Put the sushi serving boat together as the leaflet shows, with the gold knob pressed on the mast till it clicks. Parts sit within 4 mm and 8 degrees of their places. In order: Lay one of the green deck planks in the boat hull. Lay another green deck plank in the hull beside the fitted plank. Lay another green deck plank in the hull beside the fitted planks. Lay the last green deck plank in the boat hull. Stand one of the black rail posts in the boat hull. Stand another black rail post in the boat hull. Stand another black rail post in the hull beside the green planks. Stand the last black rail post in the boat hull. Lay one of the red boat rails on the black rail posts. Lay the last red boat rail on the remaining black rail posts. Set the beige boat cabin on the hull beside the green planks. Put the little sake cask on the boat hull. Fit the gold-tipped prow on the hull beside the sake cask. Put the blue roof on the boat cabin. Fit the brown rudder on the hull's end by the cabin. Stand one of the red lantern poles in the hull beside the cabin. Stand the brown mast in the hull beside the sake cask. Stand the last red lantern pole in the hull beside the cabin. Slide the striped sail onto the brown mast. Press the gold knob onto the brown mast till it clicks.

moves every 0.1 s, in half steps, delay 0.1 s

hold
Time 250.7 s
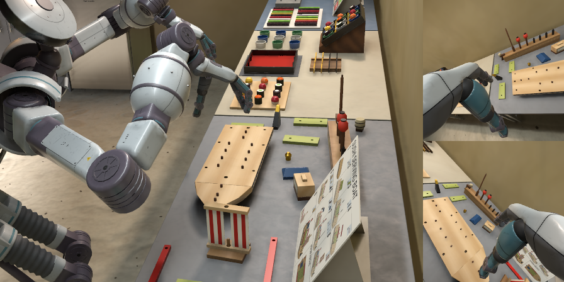C527 R498674645500600500598500519119t521486652i530630654m506630655e437671542 L476675752499600500402499482119t522514652i530370654m506370654e398658844

R500502500 L500502500
hold
Re495492496 Le496494499
Re491486496 Le493488502
R500500500e488482493 L500500500e492482504
R500504500e488480493 L500504500e490484503
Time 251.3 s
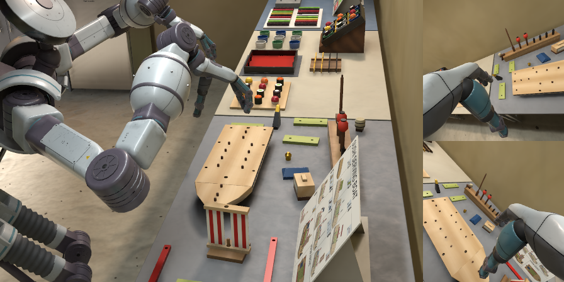C527 R498674645500600500598501519119t521486652i530630654m506630655e436669542 L476674752499600500402499482119t522514652i530370654m506370654e398656844

Re486478492 Le490482503
Re486474492 Le488478503
Re486474492 L500502500e489478502
Re486476492 Le490482500
Re483474493 Le489478502
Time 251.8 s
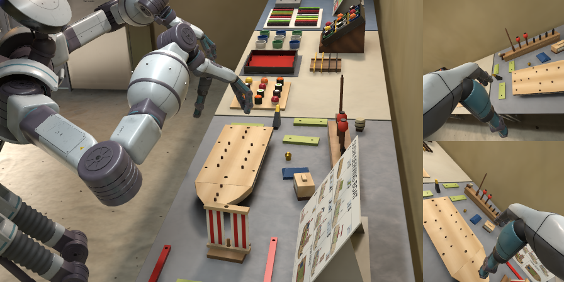C527 R498675645499600500598501519119t521486652i530630654m506630655e433663540 L476675752499600500402499482119t522514652i530370654m506370654e395651844

Re481468491 Le486472502
Re481464491 Le486470502
Re483468493 Le487472501
Re485468494 Le487472501
Re485470494 Le487474501
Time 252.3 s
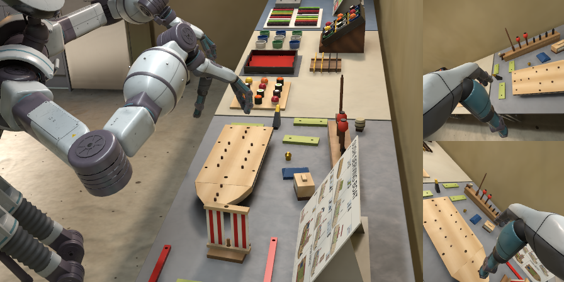C527 R498675645499600500598501519119t521486652i530630654m506630655e429655538 L476675752499600500402499482119t522514652i530370654m506370654e392644845

Re485470497 L500500500e487474501
R500498500e484466495 Le486470499
Re485466497 L500498500e486468499
Re488476496 Le488478499
R500500497 L499498502
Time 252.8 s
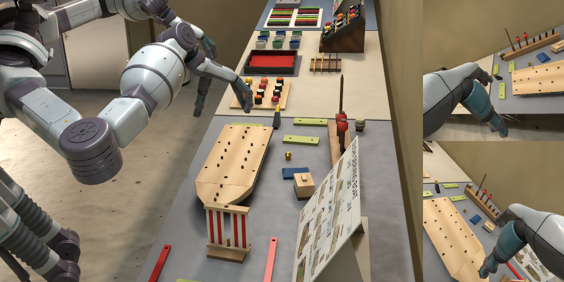C527 R498674645499600500598501519119t521486652i530630654m506630655e425647537 L476675752499600500402499482119t522514652i530370654m506370654e389637844

R501498498 L502498501
L502498501
hold
hold
hold
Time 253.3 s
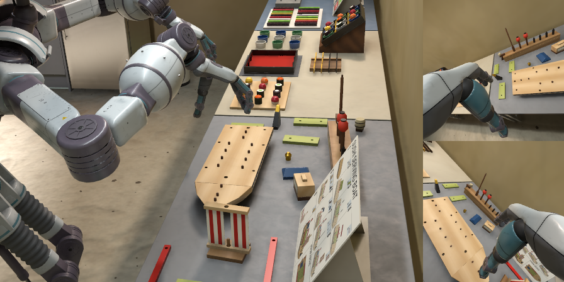C527 R498674645499600500598501519119t521486652i530630654m506630655e424645537 L476675752499600500402499482119t522514652i530370654m506370654e388636844

B500501499
B502503495
B505508487
B509514478
B512520470
B515525464
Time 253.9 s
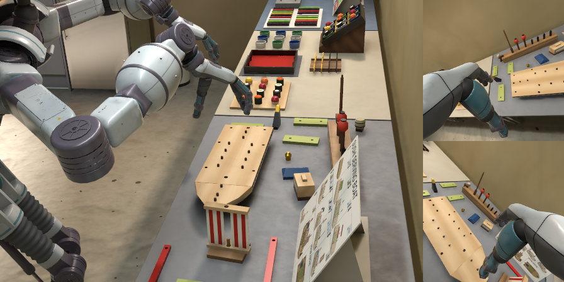C527 R497674642500600500599500515119t521486652i530630654m506630655e421645537 L479674750500600500401500485119t522514652i530370654m506370654e395636846

B517529457
R500500503 B520531452
B522534448
B523535445
B523536443
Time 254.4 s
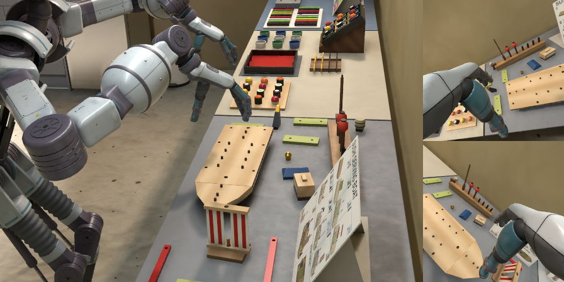C527 R496674633500600500600500500119t521486652i530630654m506630655e404645541 L495674742499600500400499501119t522514652i530370654m506370654e427636849

B523537443
B523537444
B522535446
B521532450
B519529455
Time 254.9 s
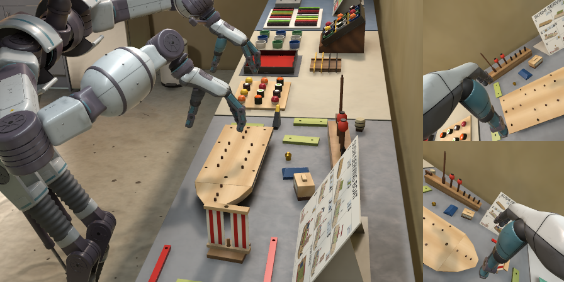C527 R492674621500600500598500480119t521486652i530630654m506630655e383645549 L513675728499600500402499521119t522514652i530370654m506370654e468636846

B516525461
B513521467
B510516475
B506511483
B503506492
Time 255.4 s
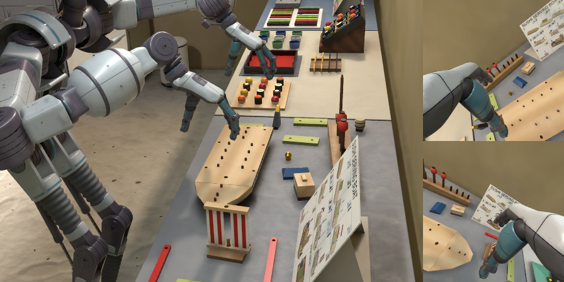C527 R489674613499600500594501467119t521486652i530630654m506630655e370645557 L524675716499600500406499534119t522514652i530370654m506370654e495636840

hold
hold
hold
hold
hold
